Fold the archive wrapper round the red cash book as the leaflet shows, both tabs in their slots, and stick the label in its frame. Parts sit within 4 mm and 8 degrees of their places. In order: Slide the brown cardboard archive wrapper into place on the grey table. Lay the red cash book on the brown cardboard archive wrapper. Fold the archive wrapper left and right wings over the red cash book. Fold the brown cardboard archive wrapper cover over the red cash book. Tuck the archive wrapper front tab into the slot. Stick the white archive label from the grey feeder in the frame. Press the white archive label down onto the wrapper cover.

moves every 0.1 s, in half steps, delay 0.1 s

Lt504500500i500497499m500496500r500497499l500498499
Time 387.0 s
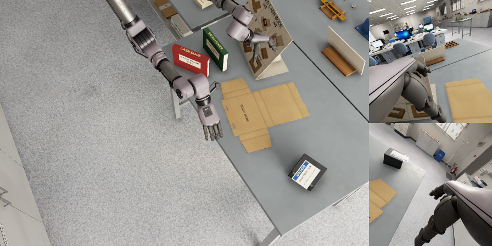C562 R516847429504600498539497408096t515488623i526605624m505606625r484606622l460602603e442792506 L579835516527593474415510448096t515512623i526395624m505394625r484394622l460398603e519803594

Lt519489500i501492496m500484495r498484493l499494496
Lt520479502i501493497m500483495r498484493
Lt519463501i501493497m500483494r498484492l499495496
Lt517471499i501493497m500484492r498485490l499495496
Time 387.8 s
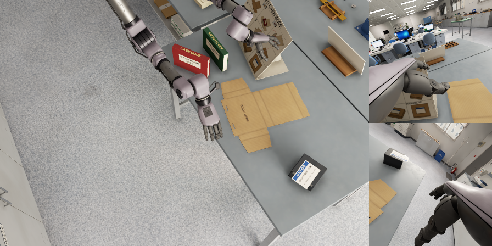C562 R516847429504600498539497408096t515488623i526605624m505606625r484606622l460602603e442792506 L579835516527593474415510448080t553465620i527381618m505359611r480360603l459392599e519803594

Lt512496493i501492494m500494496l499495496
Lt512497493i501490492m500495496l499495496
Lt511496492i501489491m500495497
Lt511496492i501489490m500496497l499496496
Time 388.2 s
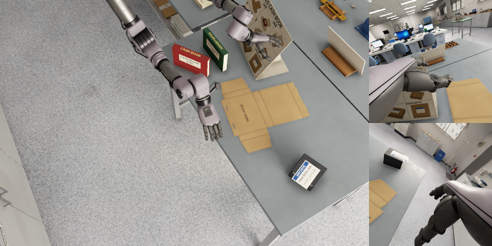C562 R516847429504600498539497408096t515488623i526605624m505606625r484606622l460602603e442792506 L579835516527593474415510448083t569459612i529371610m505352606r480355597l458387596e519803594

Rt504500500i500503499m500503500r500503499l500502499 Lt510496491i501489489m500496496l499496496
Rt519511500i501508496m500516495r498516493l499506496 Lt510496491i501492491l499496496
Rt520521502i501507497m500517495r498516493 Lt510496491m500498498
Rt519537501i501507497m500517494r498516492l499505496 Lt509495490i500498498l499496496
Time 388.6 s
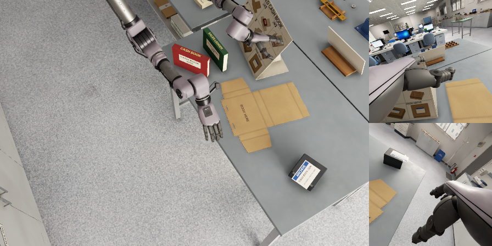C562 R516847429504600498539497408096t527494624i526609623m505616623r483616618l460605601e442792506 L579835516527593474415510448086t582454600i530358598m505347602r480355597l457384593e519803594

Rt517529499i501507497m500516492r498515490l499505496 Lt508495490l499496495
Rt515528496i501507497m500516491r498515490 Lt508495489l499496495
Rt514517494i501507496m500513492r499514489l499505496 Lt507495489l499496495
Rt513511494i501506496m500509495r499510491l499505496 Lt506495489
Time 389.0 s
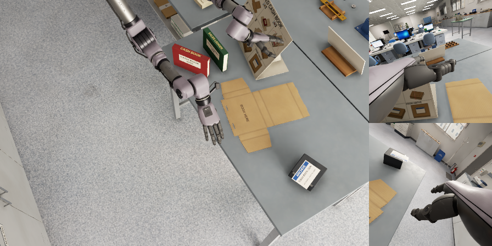C562 R516847429504600498539497408081t549531623i527617619m505637613r481636606l459607600e442792506 L579835516527593474415510448081t593448587i530357597m505347602r480355597l457381590e519803594

Rt513507493i501507495m500506496r499507493 Lt506494488l499496495
Rt512504493i501508494m500505496l499505496 Lt505494488l499496495
Rt512503493i501510492m500505496l499505496 Lt504494488l499496495
Rt511504492i501511491 Lt503494488
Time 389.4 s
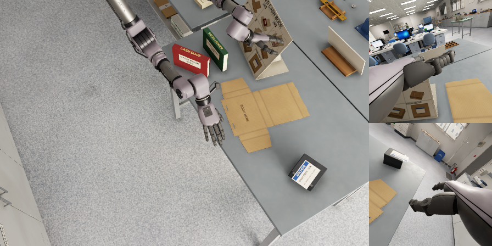C562 R516847429504600498539497408081t565540614i528626613m505646608r480645598l458611597e442792506 L579835516527593474415510448073t601440572i530357597m505347602r480355597l456378586e519803594

Rt511504492i501511490m500503498l499504496 Ll500499498
Rt510504491i501511489m500503498l499504496
Rt510504491i501508491m500503498l499504496 Ll500502502
Rt510504491m500503498 L503498497497500497500
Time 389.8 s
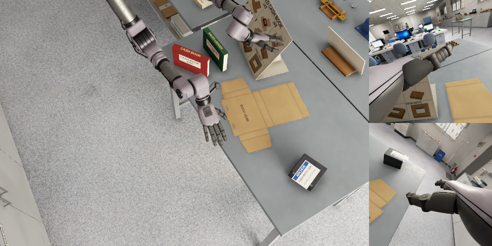C562 R516847429504600498539497408085t581546602i530641599m505651604r480645597l457615593e442792506 L579835516527593474415510448068t603435562i530357597m505347602r480355597l455377584e519803594

Rt509505490i500502498m500502498l499504496 L506496492494500494500
Rt508505490l499504495 L509494487491500490500
Rt508505489l499504495 L511490482485502486500
Rt507505489l499504495 L512486478480502483500
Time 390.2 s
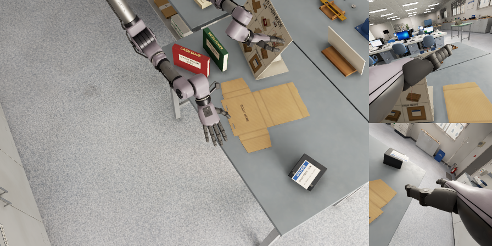C562 R516847429504600498539497408082t591551591i530643597m505653602r480645597l457618590e442792506 L581833513532590469415512448068t603435562i530357597m505347602r480355597l456378585e518803594

Rt506505489 L513484473477502480500
Rt505506488l499504495 L513478467472506477500
Rt505506488l499504495 L510472464467508475500
Rt504506488l499504495 L507468460465510473500
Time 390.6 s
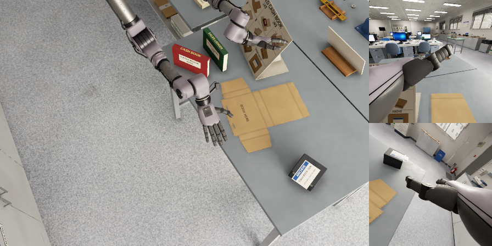C562 R516847429504600498539497408075t599558576i530643597m505653602r480645597l456620588e442792506 L584829506543577452416516449068t603435562i530357597m505347602r480355597l456378585e515804594

Rt503506488 L499464454462514472500
L490458453460518472500
L479456452458524473500
Rt500501499 L466454450456530474500
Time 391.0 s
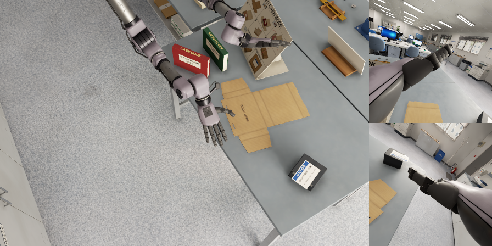C562 R516847429504600498539497408068t602565563i530643597m505653602r480645597l455624583e442792506 L583819495549550429413519454068t603435562i530357597m505347602r480355597l456378585e508804595

L455458449461534476500
L450462453474542470500
L451470456493548458500
L450488461513552446500
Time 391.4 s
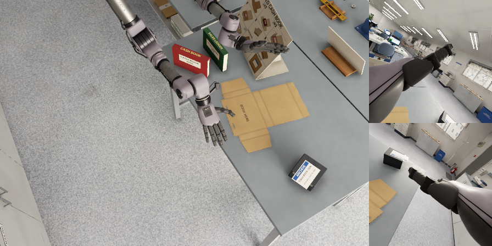C562 R516847429504600498539497408068t602565562i530643597m505653602r480645597l455624583e442792506 L573809484533523408408530475068t603435562i530357597m505347602r480355597l456378585e501804596

L443508463526556440500
L433524466531560438500
L432530469534560441500
L434528470535560445500
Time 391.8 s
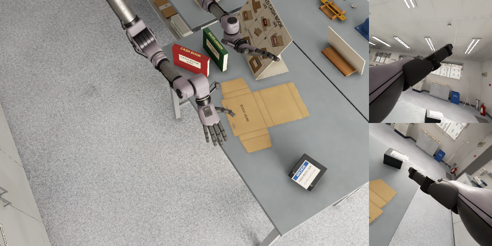C562 R516847429504600498539497408068t602565562i530643597m505653602r480645597l455624583e442792506 L559812476504533406429567520068t603435562i530357597m505347602r480355597l456378585e502804598

L441532478537560449500
L449546491540556452500
L462556507543550457500
L475562522548546460500
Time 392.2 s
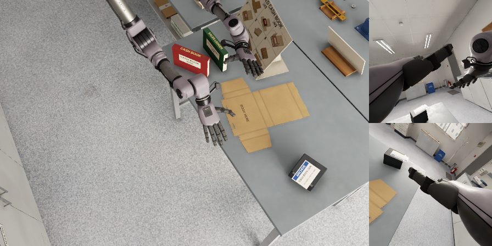C562 R516847429504600498539497408068t602565562i530643597m505653602r480645597l455624583e442792506 L545822473484560422474574562068t603435562i530357597m505347602r480355597l456378585e506804595

L492564534550540464500
L503562545551536468500
L512558553552530472500
L520552559551526474500
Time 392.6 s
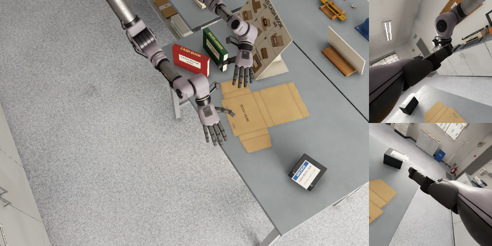C562 R516847429504600498539497408068t602565562i530643597m505653602r480645597l455624583e442792507 L544836482485588455513547587068t603435562i530357597m505347602r480355597l456378585e511804592

L525542561549520477500
L529530560544516480500
L528522556541512483500
L529516554538508486500
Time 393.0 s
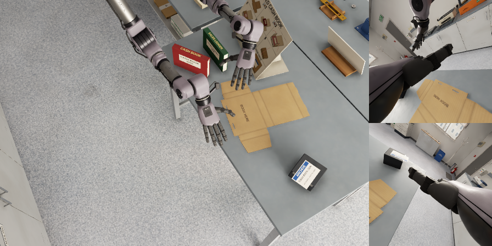C562 R516847429504600498539497408068t602565562i530643597m505653602r480645597l455624583e442792506 L550846497496599489531511594068t603435562i530357597m505347602r480355597l456378585e514804589

L524510545532506488500
L520506538526504490500
L516502531521502494500
L510500520513502496500
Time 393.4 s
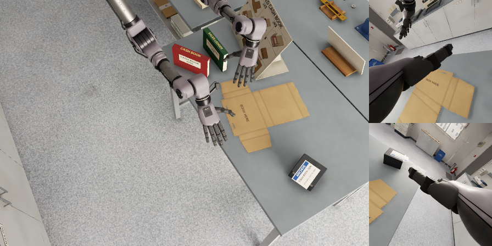C562 R516847429504600498539497408068t602565562i530643597m505653602r480645597l455624583e442792506 L555848507505599511534488593068t603435562i530357597m505347602r480355597l456378585e516804587

L505500511508502498500
hold
hold
hold
R499500498
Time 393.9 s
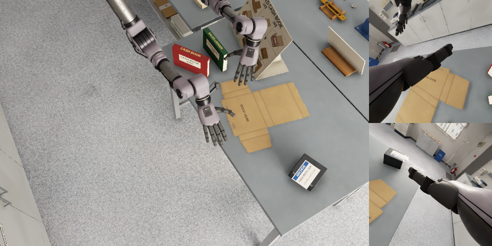C562 R516847429504600498539497408068t602565562i530643597m505653602r480645597l455624583e442792506 L556848510506598516535483592068t603435562i530357597m505347602r480355597l456378585e516804587

R496500493496504499500
R489500485489508497500
R484500476484510496500
R476500463477514494500
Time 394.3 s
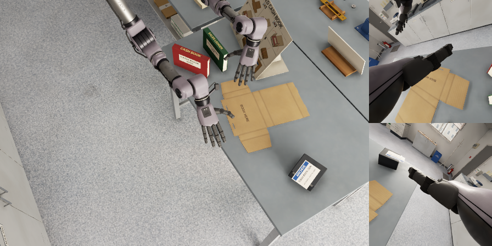C562 R514847426505600493535491407068t602565562i530643597m505653602r480645597l455624583e442793507 L556848510506598516535483592068t603435562i530357597m505347602r480355597l456378585e517804587

R471494454470516490500
R468490456465516488500
R465482454460514487500
R468474457455506484500
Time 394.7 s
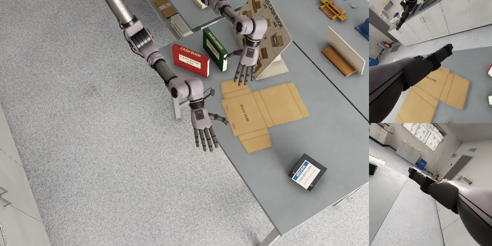C562 R508845416511595469523468408068t602565562i530643597m505653602r480645597l455624583e438795509 L556848510506598516535483592068t603435562i530357597m505347602r480355597l456378585e517804587

R473468466451498484500 L502500499
R478466484450490482500
R488464502453478483500
R495468518458466486500
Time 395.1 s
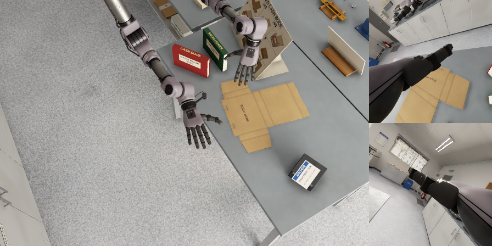C562 R503837409524576440519435426068t602565562i530643597m505653602r480645597l455624583e433798515 L556848510506598516535483592068t603435562i530357597m505347602r480355597l456378585e517804587

R506472534463456488500e470514530
R519470542467446495500e479510521
R534468544475440506500e487504506
R536476543479436515500
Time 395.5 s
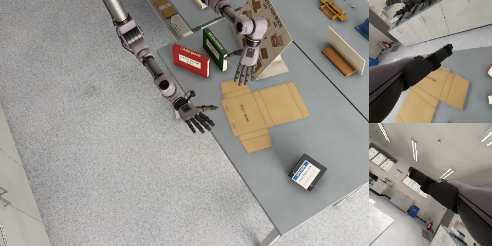C562 R507830416551557435537418456068t602565562i530643597m505653602r480645597l455624583e427801521 L556848510506598516535483592068t603435562i530357597m505347602r480355597l456378585e517804587

R526494544489438524500
R506516548500442534500
R487534546509448543500
R466546540515456550500
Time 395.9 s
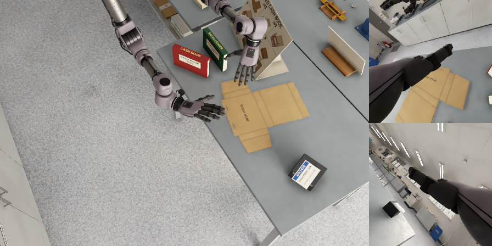C562 R511831427562566458567427484068t602565562i530643597m505653602r480645597l455624583e426801519 L556848510506598516535483592068t603435562i530357597m505347602r480355597l456378585e517804587

R449548532520468552500
R432548525524478558500
R422542518523488556500
R414534512523494556500
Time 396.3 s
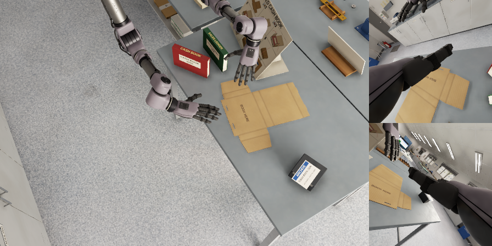C562 R498843435537591482592461492068t602565562i530643597m505653602r480645597l455624583e425801516 L556848510506598516535483592068t603435562i530357597m505347602r480355597l456378585e517804587

R413524510520502552500
R420514506518506547500
R428508505517508541500
R440500502512510534500
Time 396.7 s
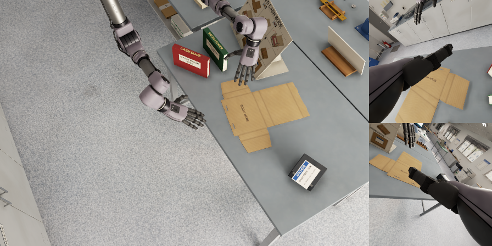C562 R478848438501600497599498487068t602565562i530643597m505653602r480645597l455624583e424801514 L556848510506598516535483592068t603435562i530357597m505347602r480355597l456378585e517804587

R453498502508508527500
R469498501506506519500
R485498500
R496498499501500504500
